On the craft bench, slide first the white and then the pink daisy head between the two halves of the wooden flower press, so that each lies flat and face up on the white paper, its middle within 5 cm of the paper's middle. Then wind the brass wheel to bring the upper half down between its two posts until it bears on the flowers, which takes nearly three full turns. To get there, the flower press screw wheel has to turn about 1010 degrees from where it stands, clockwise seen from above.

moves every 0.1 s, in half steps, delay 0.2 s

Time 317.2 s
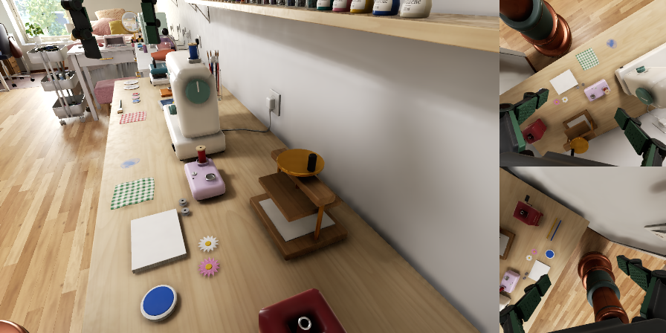C533 R430514260500600500460500409138e381392215 L439520384500600500540500591138e368453439

hold
R498504500e499512490 L500504500
R498516500e498540476 L500516500e502504502
R498532500e498570462 L498532500e504514504
R500550498e498594460 L498548498e504524504
R500562498e498604462 L498558498e504536504
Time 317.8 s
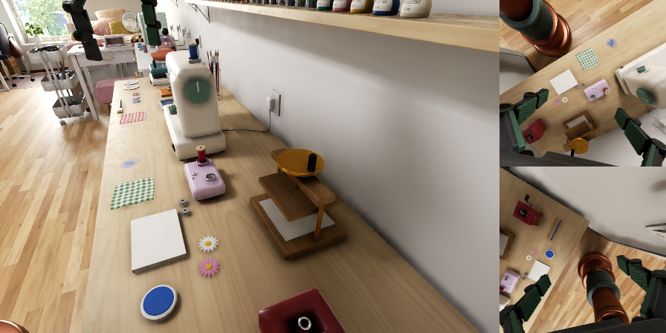C533 R430515261500600500460500409138e381395213 L439522384500600500540500591138e368453439

R503570486e499602468 L503560490e504540502
R504568480e497592474 L506556484e504540502
R510500481 L506496480e500504498
hold
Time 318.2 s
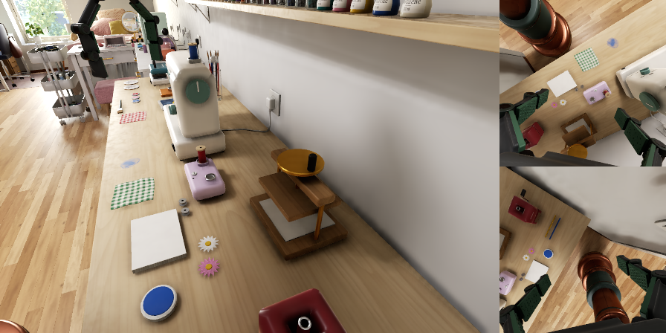C533 R429522264500600500460500408138e381408208 L438528386500600499540501591138e368457440

R514502477 L508498483
R512502479 L508498485
hold
R505506486502500500500e501492508
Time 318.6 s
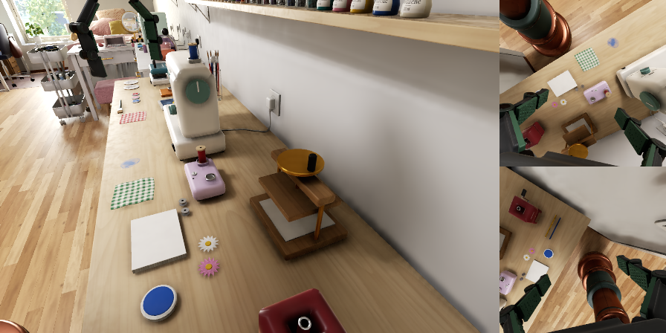C533 R429521263500600500460500408138e381407208 L438528386500600499541501591138e369457440

Re501484512
Re502476520
R509502485e500474518
R507504489e500500500 L507500489
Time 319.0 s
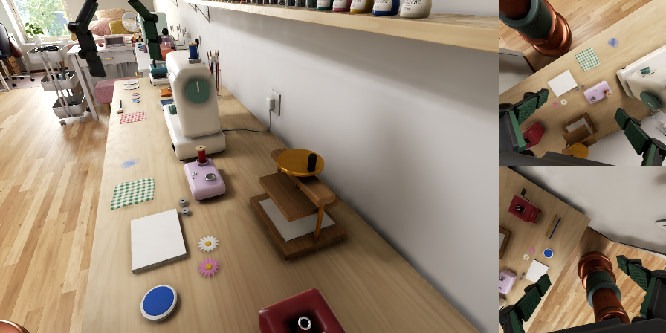C533 R429522263500600500460500408138e381407209 L437528385500600499541500591138e369457440

hold
R505506490
R509504491
R520502496500500502500
R542496504498502504500e511504533
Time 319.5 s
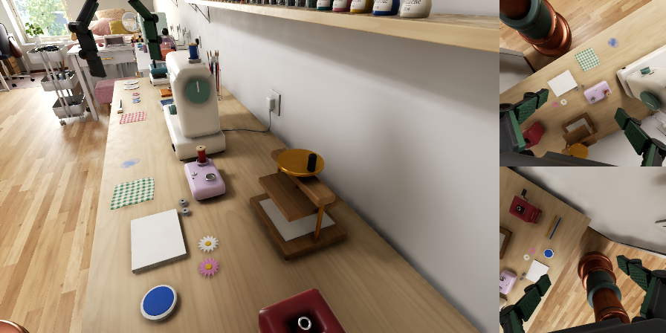C533 R429521263500600500460500408138e381406210 L438528385500600500540500591138e369457440

R561490518e520506560
R575478537496504504500e522504583
R579462558e519502592
R577452572498500498500e518504600 L495498506
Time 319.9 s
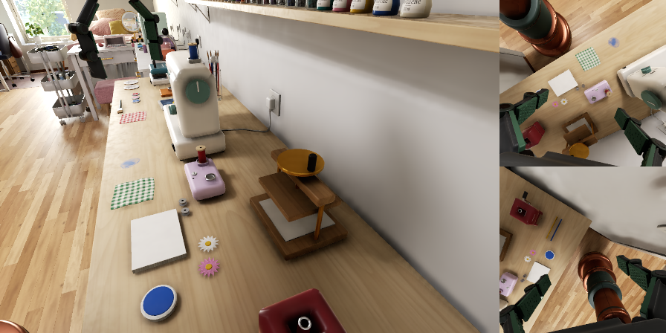C533 R433521263499600499460499409138e383407214 L438528384500600500540500591138e368457440

R575450572502498496500e513502594
R566454565503496494500e508502581
R549462553505498494500e506502561 L500498496
R528474539e502502538
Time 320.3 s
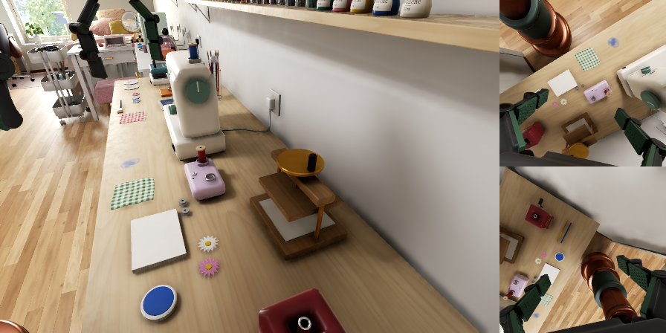C533 R448514275498600498459497409138e386408231 L438528385500600500540500591138e368457440

hold
L498500500
hold
hold
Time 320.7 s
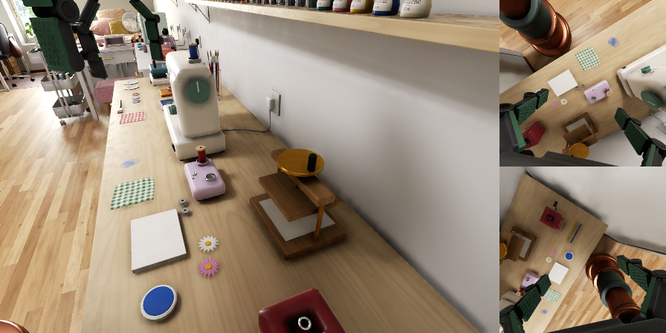C533 R455509283500600500460500408138e387409240 L438528384500600500541500591138e369457440

hold
hold
L498498500
hold
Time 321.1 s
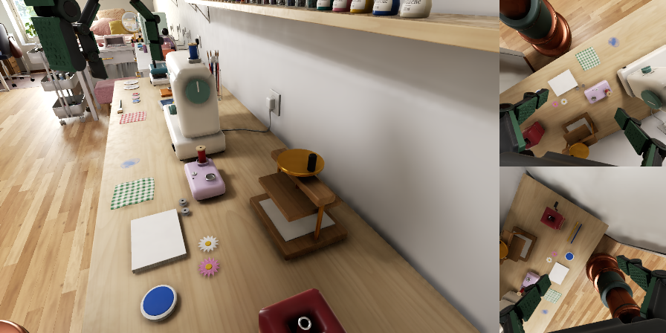C533 R455509282500600500460500408138e387409239 L439528384500600500540500591138e369457440

R498498498
hold
hold
hold
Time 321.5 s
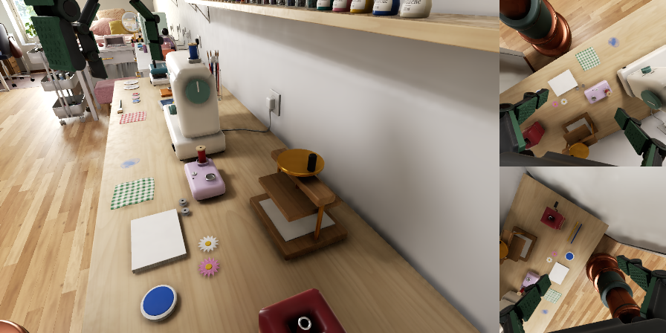C533 R455509282500600500460500408138e387409239 L439528384500600500540500591138e369457440

R498500498
hold
R498506498e501516492 L500506500e502500500
R500518500e504542482 L498518500e504506502
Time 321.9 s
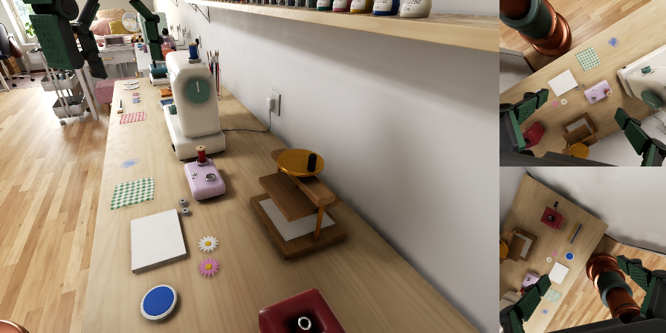C533 R455509282500600500460500408138e387408239 L438528384500600500540500591138e369457440

R500538500e504572474 L498538500e506518503
R500554500e504588474 L498554498e506530503
R500566498e504598478 L500566498e506538503
R500564498e504590482 L500562500e506540503
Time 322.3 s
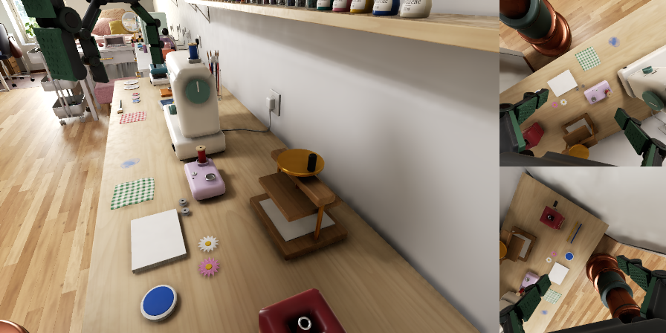C533 R455512282500600500460500408138e387414237 L438531384500600500540500591138e369458440

R498560498e504586484 L500558500e504542502
R498554500e501578486 L498554500e504538502
R498550500e501576486 L498550498e506534503
R500536500e501566488 L500536500e506524505
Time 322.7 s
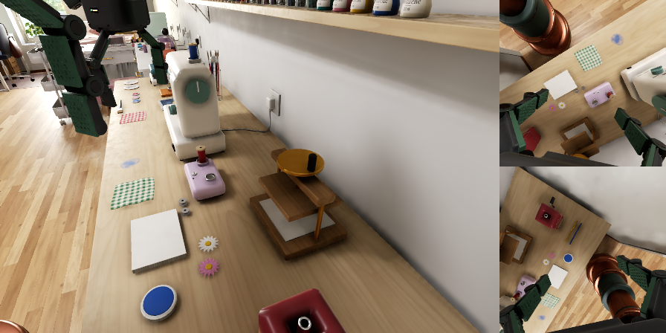C533 R455523282500600500460500408138e388430233 L439542384500600500540500591138e370465441

R500520498e501546490 L500518500e506508503
hold
hold
hold
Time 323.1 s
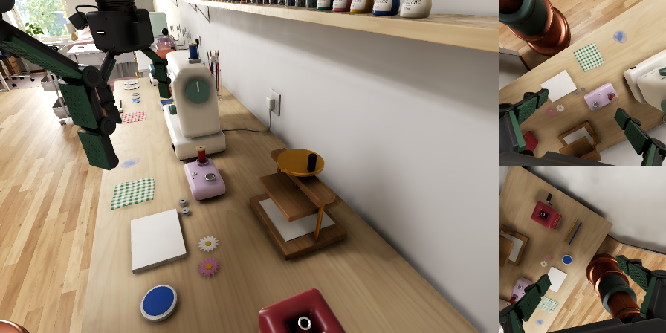C533 R455530282500600500460500408138e388442231 L439550384500600500540500591138e371470441

hold
hold
L505506490502510498496
R498500500 L512512481504520496485
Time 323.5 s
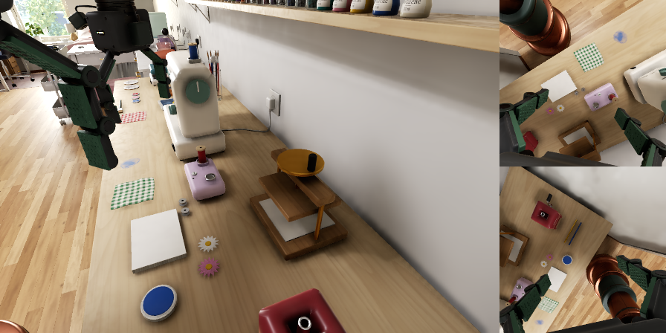C533 R455530282500600500460500408138e388443231 L438549384500600500540500591138e371469441

L526524464509538493500
L537534453511554489480
L544544442517568486500
L546548438522574484481
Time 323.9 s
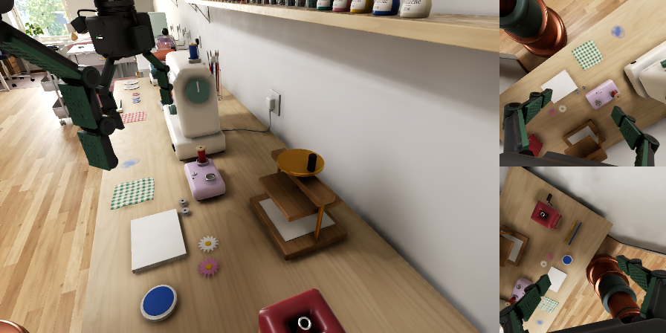C533 R455530282500600500460500408138e388443231 L440551382502600502550497587124e374471440

L546548438526576482500
L546548440530574483482
L542548444534574485500
L539548448538572486482
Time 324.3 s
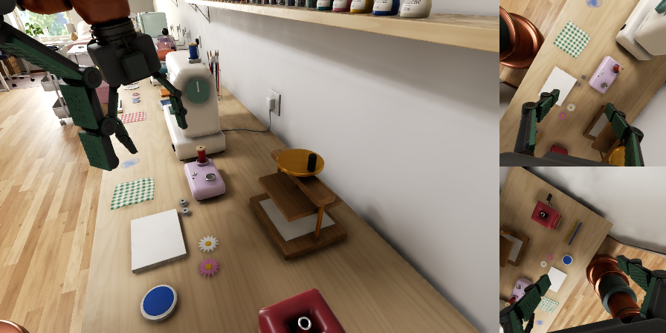C533 R455530282500600500460500408138e388443231 L448559372513598512580483558100e384480433

L537548451542570486500
L537550453546568486481
L534550455549566489500
L532550459553562491483
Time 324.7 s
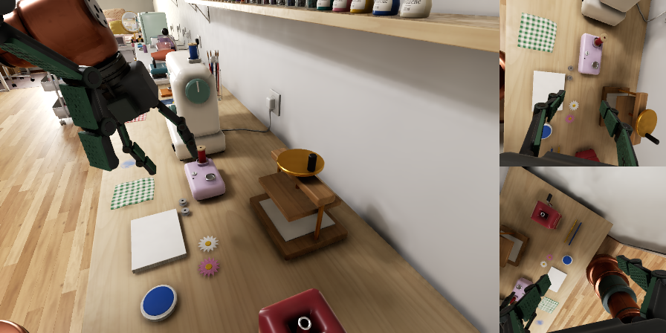C533 R455530282500600500460500408138e388443231 L456568362529593524594468513078e393490423

L530550463555560493500
L528550464559558494488
L525550466561554496500
L523550468565550496497
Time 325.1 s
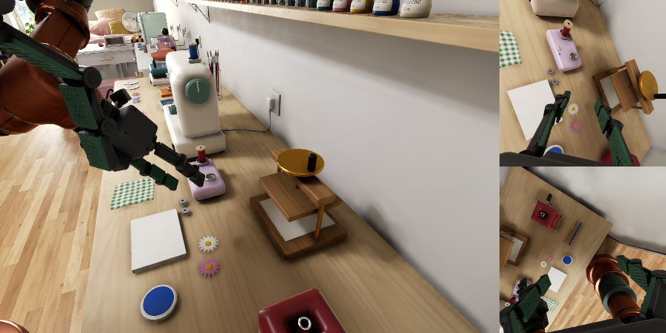C533 R455530282500600500460500408138e388443231 L462577355545581537588466466056e400499410

L523556470567546496500
L521566472565540494500
L514576479549528495500
L507580487528516497500
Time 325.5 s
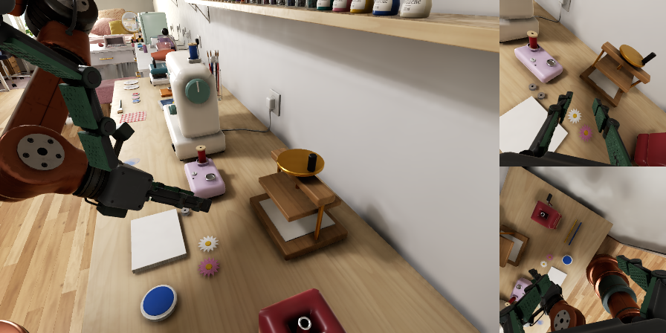C533 R455530282500600500460500408138e388443231 L466585350559566547573481435048e406507395

L502572496
L500556500
L498534502
hold
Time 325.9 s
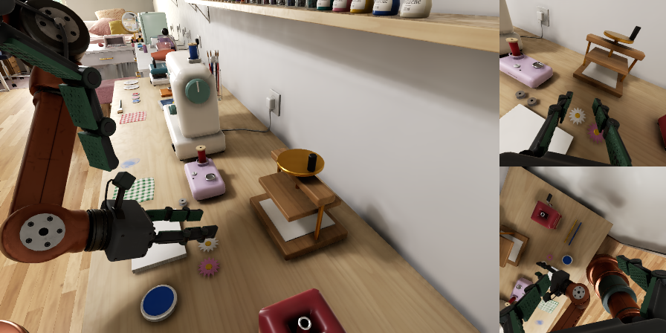C533 R455530282500600500460500408138e388443231 L468599347568549554561501421048e405516381

hold
hold
hold
L500508498
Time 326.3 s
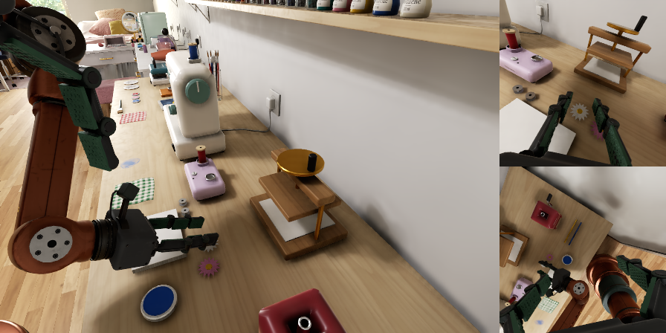C533 R455530282500600500460500408138e388443231 L468604347568550553561500421048e404517380

L500518498
L500526496
L502528498
L502526498
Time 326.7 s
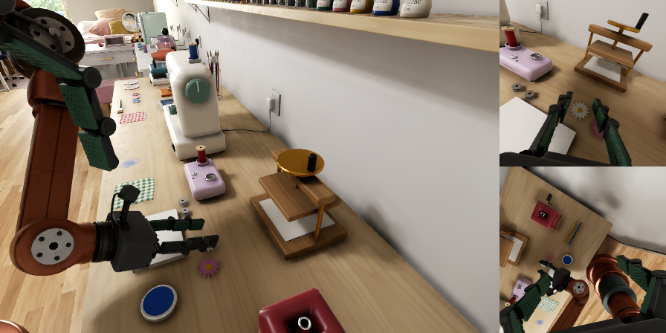C533 R455530282500600500460500408138e388443231 L468605347568550553561500421048e404518379

L500522500
L500514500
hold
hold
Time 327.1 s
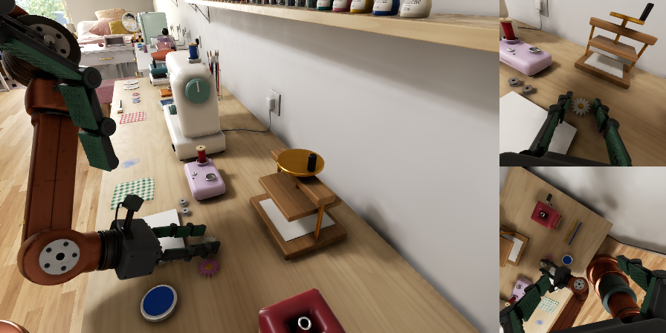C533 R455530282500600500460500408138e388443231 L469610347568550553561500421048e402520376

hold
L498498500500500498487
hold
L498500500
hold
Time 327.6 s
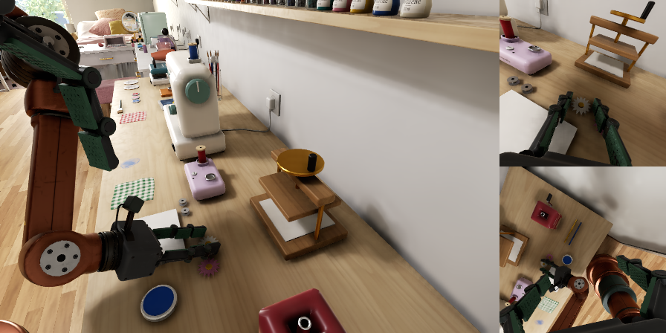C533 R455530282500600500460500408138e388443231 L469610347569550553561500421046e402521376

hold
hold
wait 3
L500498498
L500494498
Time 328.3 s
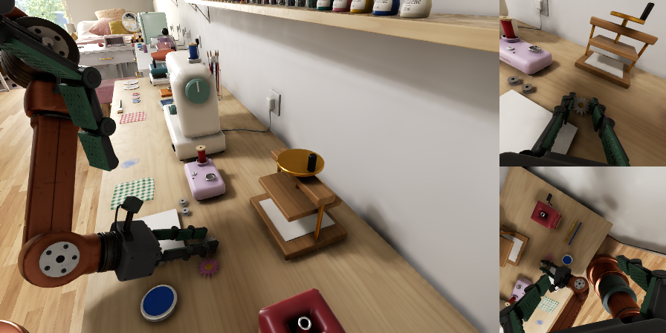C533 R455530282500600500460500408138e388443231 L469610347569549553561500421036e402521376

L500490500
L500480502
L500470502
L504452502e517472528
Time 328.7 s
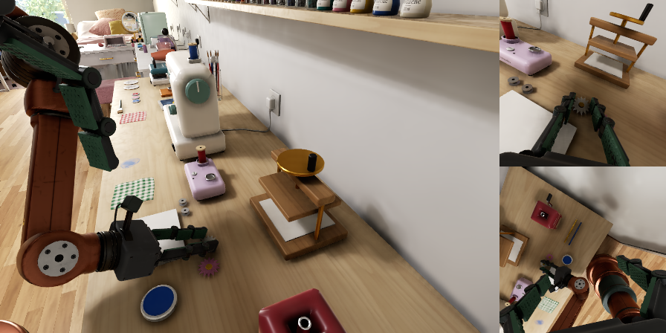C533 R455530282500600500460500408138e388443231 L469610346569550553561500421036e402521376

L513442509500504500500
L536450524500510500500
L558466540500518500500
L579482554500524500500
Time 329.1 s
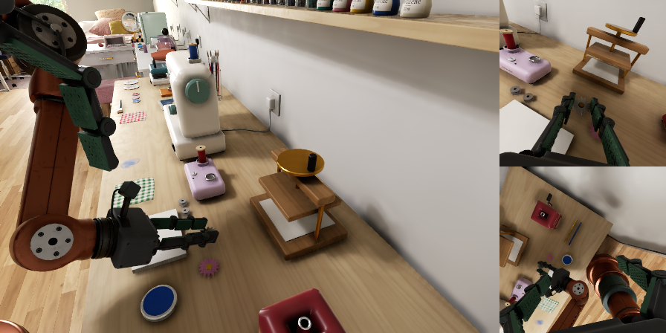C533 R455530282500600500460500408138e388443231 L470602347569550552560500420036e405517380

L585490556500526500500
L583494556500526500500
L574496549500524500500
L558496540500520500500
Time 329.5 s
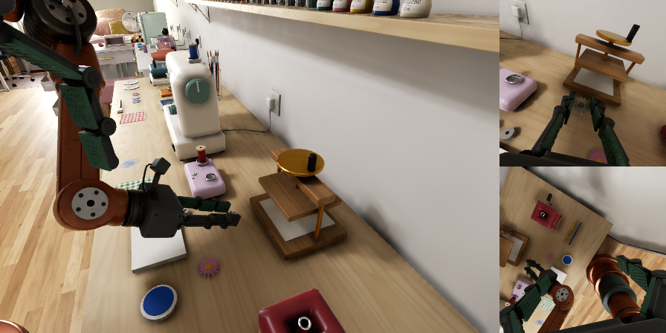C533 R455530282500600500460500408138e388443231 L483598356576550542549500413036e408509389

L540498528500514500500
L521498514
L508498505
hold
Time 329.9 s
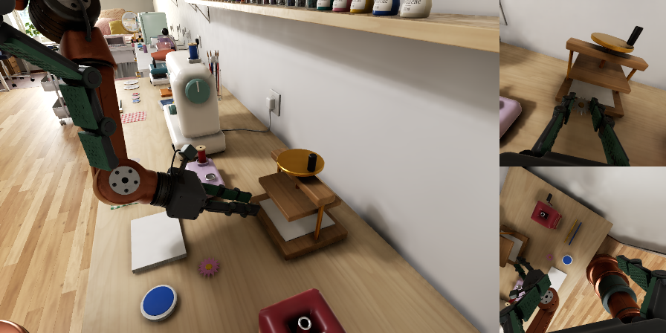C533 R455530282500600500460500408138e388443231 L492598362580550534540500408036e409503395

hold
hold
L510504505
L521508508
L537512516
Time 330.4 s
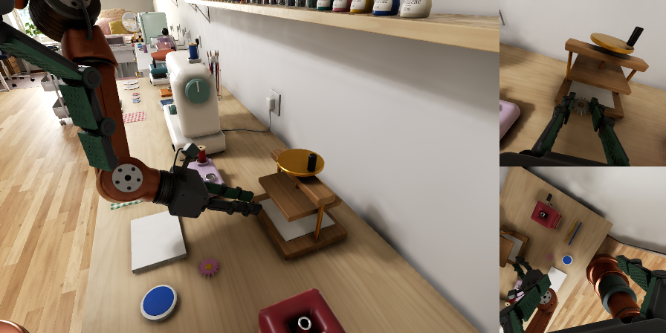C533 R455530282500600500460500408138e388443231 L494598363580550533538500408036e409503395

L548516519
L556518523
L558518524
L548516519e509506473
